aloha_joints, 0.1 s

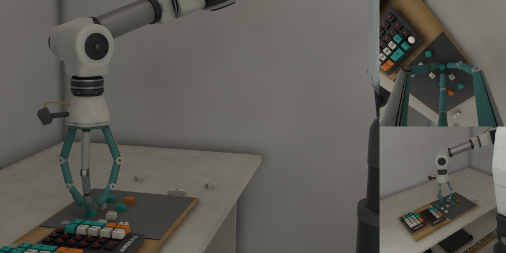R joints 79 36 -101 85 -99 72 -53, 535 -126 40, 1 0 -100, 25 -97 1, 26, tips 0 -19 200, 17 10 199, -17 10 200. Torso joints 397. Base. Camera 138 891 399, 20 -96 -20, -98 -20 1
[1.376, 0.631, -1.756, 1.481, -1.735, 1.249, -0.929, 0.15, 0.000, -0.019, 0.200, 0.017, 0.010, 0.199, -0.017, 0.010, 0.200, 0.397, 0.000, 0.000, 0.000]

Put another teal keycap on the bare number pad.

[1.373, 0.630, -1.758, 1.479, -1.738, 1.246, -0.929, 0.15, 0.000, -0.019, 0.200, 0.016, 0.010, 0.200, -0.016, 0.010, 0.200, 0.397, 0.000, 0.000, 0.000]
